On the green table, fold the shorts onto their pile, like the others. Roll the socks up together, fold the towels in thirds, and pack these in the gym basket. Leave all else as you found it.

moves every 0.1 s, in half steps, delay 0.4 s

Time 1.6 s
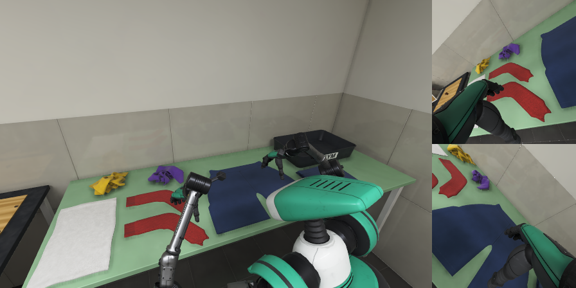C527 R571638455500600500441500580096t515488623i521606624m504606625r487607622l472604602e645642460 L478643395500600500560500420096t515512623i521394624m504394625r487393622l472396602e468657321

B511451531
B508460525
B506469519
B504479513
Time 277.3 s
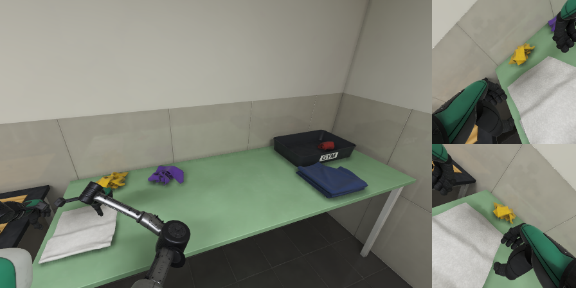C527 R378662415495599513459486590044t515517624i521576625m504577625r488577622l472579609e467644360 L328663396495599513528514405044t515483624i521424625m504424625r487423622l473421609e298650297

R501554522494500497500 L496554524492500497500l500497500e513508510
R501562522492500497500 L496560528492500497500l500497500e514508512
R499562520492500497500 L496560528492500497500
R499562520492500497500 L496562526492500497500
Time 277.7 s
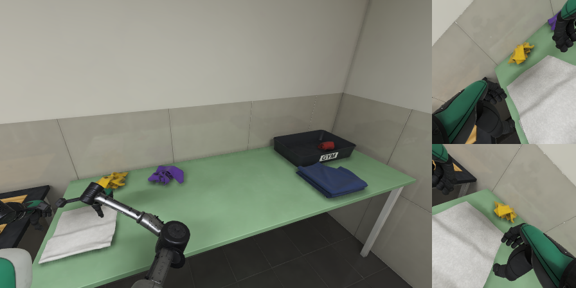C527 R377665415495599511459488590052t515513625i521581626m504581625r487581622l472584609e467644360 L328665397496599512528513405054t515487624i521418625m504418625r487418622l473417609e298651298

R499560520494500497500 L496560524492500499500
R500544516494500499500 L497546518
R500526510 L498526512498500500500
R501510504 L499508504
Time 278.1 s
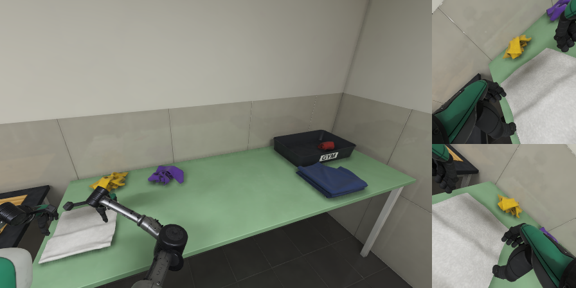C527 R377677420497600506459494591055t515512624i521582625m504582625r487582622l472584609e465648359 L328677402498600506528507404061t515491624i521415625m504415625r487415622l472412609e301653300

L500502500
hold
R500498500
hold
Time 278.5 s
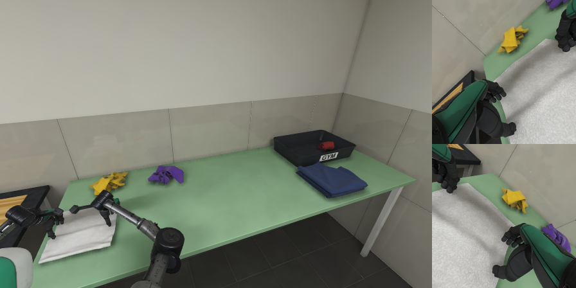C527 R377686423499600502459498591055t515512624i521582625m504582625r487582622l472584609e462651359 L327686406499600502528502404061t515491624i521415625m504415625r487415622l473412609e305656302

R500504500 L500504500
R500512500 L500514500
R500516500 L500518500
R500512500 L500514500
R500508500 L500508500
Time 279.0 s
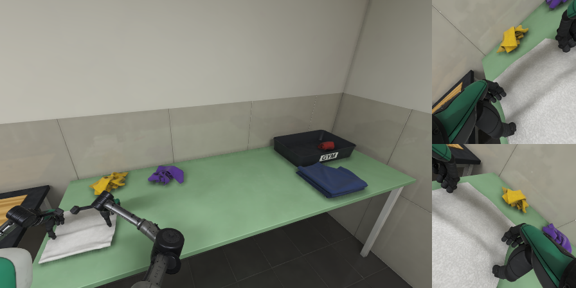C527 R377687423498600502459498591055t515512624i521582625m504582625r487582622l472584609e462651359 L327687406499600502528502404061t515491624i521415625m504415625r487415622l473412609e305656302

R500510500 L500506500
L500506500
L500506500
L500508500
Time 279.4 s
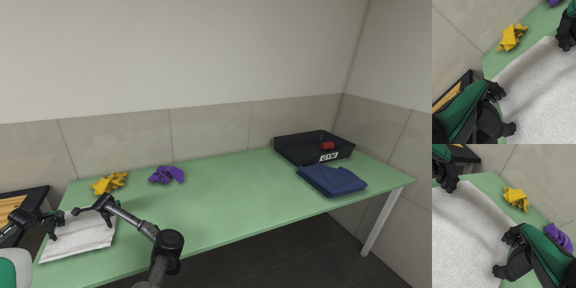C527 R377689423498600502459498591056t515511624i521582625m504582625r487582622l472584609e462652359 L327690406499600502528502404062t515492624i521415625m504415625r487415622l473412609e305657302

hold
Lt500500501
R500508500
hold
hold
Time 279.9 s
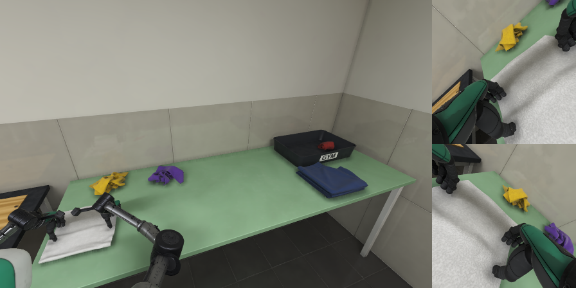C527 R377689423498600502459498591056t515511624i521582625m504582625r487582622l472584609e462653359 L327690406500600502528502404061t515491624i521415625m504415625r487415622l473412609e305657302

Lt501500500
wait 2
Rt500506500i500495500m500495500r500495500l500496500 Lt501497500i500505500m500505500r500505500l500505500
Lt500496500
Ri500495500m500495500r500495500l500496500 Li500505500m500505500r500505500
Rt500505500i500495500m500495500r500495500l500496500 Lt500496500i500505500m500505500r500505500l500504500
Ri500495500m500495500r500495500l500496500 L498506502t501496500i500505500m500505500r500505500l500504500
Rt500505500i500495500m500495500r500495500l500496500 Lt501495500i500505500m500505500r500505500l500504500
Ri500495500m500495500r500495500l500496500 Li500505500m500505500r500505500l500504500
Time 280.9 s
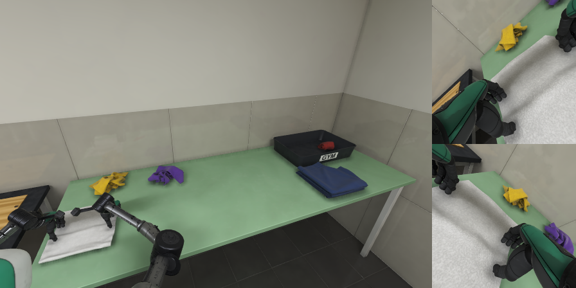C527 R377689423498600502459498591049t515514624i521578625m504578625r488578622l472581609e462653359 L327690406500600502528502404056t514490625i521419625m504420625r487419622l473417609e305657302

Rt500505500i500495500m500495500r500495500l500496500 Lt500495500i500505500m500505500r500506500l500504500
Rt501506500i500494500m500495500r500495500l500496500 Lt500494500i500505500m500505500r500506500l500504500
Ri500494500m500495500r500495500l500495500 L500508502i500505500m500505500r500506500l500504500
Rt500506500i500494500m500495500r500495500l500495500 Lt501494500i500505500m500505500r500506500l500504500
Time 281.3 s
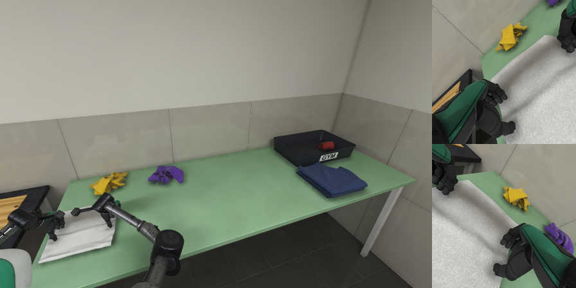C527 R377689423498600502459498591041t514515624i521571626m504572625r488572622l472576609e462653359 L327690406500600502528502404048t515488624i521426625m504426625r488425622l473422609e305657302

Rt500506500i500494500m500495500r500495500l500495500 Lt501494500i500505500m500506500r500506500l500504500
Rt500507500i500494500m500495500r500495500l500494500 Lt501493500i500505500m500506500r500506500l500505500
Rt500507500i500494500m500495500r500494500l500494500 L498506502t501493500i500505500m500506500r500506500l500505500
Rt501508500i500494500m500495500r500494500l500494500 Lt501493500i500505500m500506500r500506500l500505500
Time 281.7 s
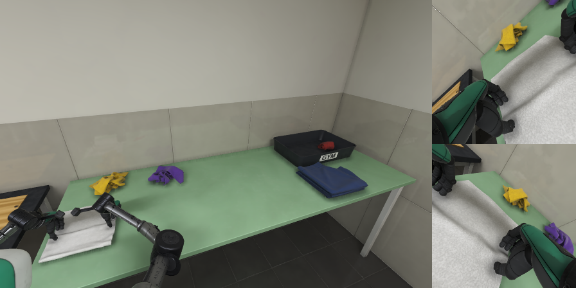C527 R377689423498600502459498591031t515518625i521564626m504565625r488565622l472570609e462653359 L327690406499600502528502404039t514486624i521432625m504432626r488433622l473427609e305657302

Rt501508500i500494500m500495500r500494500l500494500 Lt501493500i500505500m500506500r500506500l500505500
Rt500508499i500493499m500495500r500494500l500494500 L500508502t500492500i500505500m500506500r500506500l500505500
Rt500509500i500493499m500495500r500494500l500494500 Lt500492500i500505500m500506500r500506500l500506500
Rt500509499i500494498m500494499r500494500l500494500 Lt500492500i500506500m500506500r500506499l500506500
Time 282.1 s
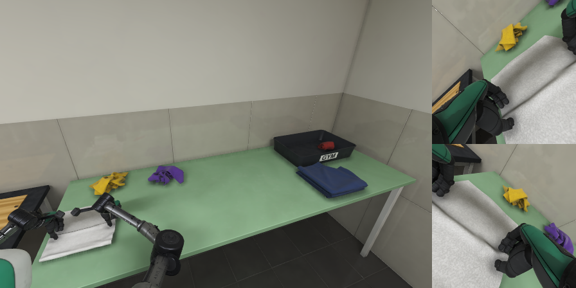C527 R377689423498600502459498591019t514523625i521557626m504559625r488558622l472562609e462653359 L327690406499600502528502404027t515481625i521439625m504440626r487441622l473433609e305657302

Rt500504499m500494499r500495499l500494500 Lt501491500i500506500m500506500r500506499l500506500
R500508502m500494499l500495500 Lt501491499i500506499m500505499l500506500
Rt501518495i499494498m501496498r500499500 Lt501491499i500506498l500506500
Rt503532489i498487494m501494496 L498506502t501494499i500502499l500506500
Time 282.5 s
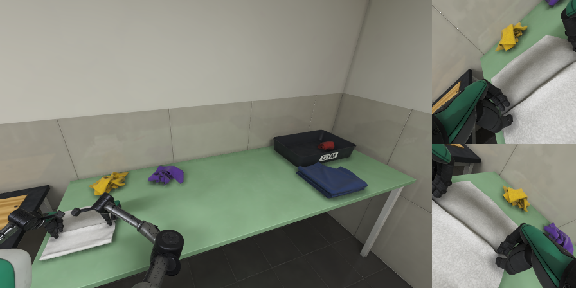C527 R377689423498600502459498591007t515529625i521550626m504554626r487551622l472555610e462653359 L327690406499600502528502404014t514474625i521445626m504447626r487449622l472440609e305657302

Rt505542481i498482490m501492494 Lt502482495i499508497m501505498
Ri497480490m501491495 Lt504469487i498516493m501509495
R502508500 L498508502t505461481i497521490m501512493
R502508500 Lm502511494
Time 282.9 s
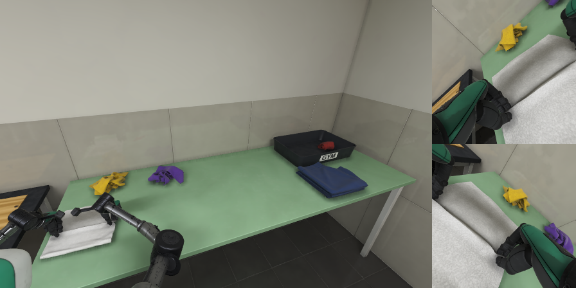C527 R377689423498600502459498591002t515531625i521547625m504550625r487547622l472549610e462653359 L327690406499600502528502404004t514469625i522450625m504452626r487453621l472448610e305657302

Rt505539481m501490495 Li499521490
R500510500
Lt505462481
Li497521489
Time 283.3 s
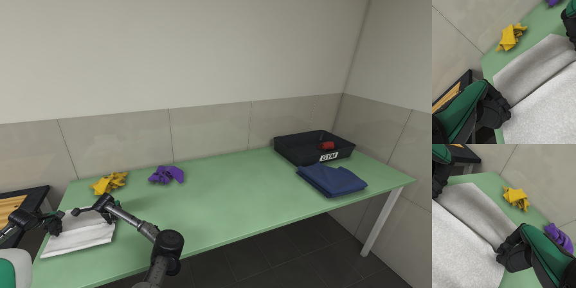C527 R377689423498600502459497591000t515534625i521548625m504550625r487547622l472549610e462653359 L327690406499600502528502404000t514466624i520451625m504452626r487454621l472451610e305657302

R500508500
hold
Lt505461481
L500508500
R500510500
hold
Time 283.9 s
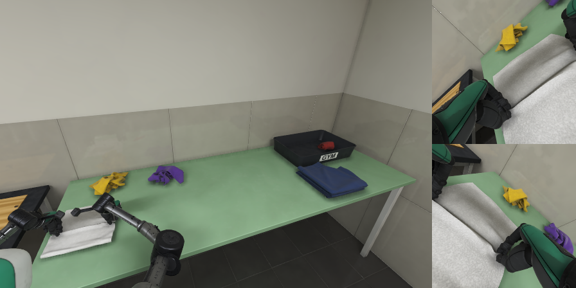C527 R377689423498600502459497591000t516534625i522549625m508549625r487547622l472549610e462653359 L327690406499600503528503404000t515466625i522451625m503453626r487454621l472451610e305657302

R500508500
hold
hold
hold
R500510500
L500506502
R500508500
L500508502
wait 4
R498510500 L500506500
hold
hold
hold
R500500500 L500496500
R500488502500500498500 L500484498
R498470502 L502466498
R498454502502500500500 L502450498502500500500
R498444500504500501500 L502444498504500501500
R500446500504500501500 L500444498504500501500
